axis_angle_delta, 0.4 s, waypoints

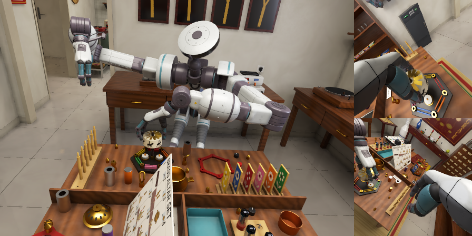R 642 -436 1135, 0 0 -100, 91 42 0, 24, tips 21 35 153, 30 80 155, 6 81 154. L 640 -110 903, 0 -1 -100, -21 98 -1, 87, tips 26 -7 156, 31 -115 158, 4 -113 155. Base. Camera 1547 155 1475, -88 -15 -44, -21 97 8

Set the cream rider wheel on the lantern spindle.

right position: 0.0 0.0 0.0; thumb: 0.1 -0.1 0.0; index: 0.0 0.0 0.0; middle: 0.0 0.0 0.0
left position: 0.0 0.0 -1.0; gripper: 7.2; thumb: 0.0 -0.8 0.1; index: 0.0 0.3 0.1; middle: 0.1 0.6 0.0
